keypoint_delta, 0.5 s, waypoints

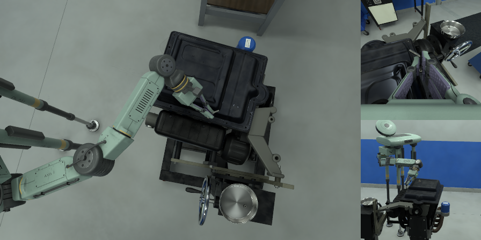R 101 863 176, 65 57 -50, -60 0 -80, 4. Camera 1885, 0 99 17, 100 0 0

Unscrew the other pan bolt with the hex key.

R493504489508500517518500522
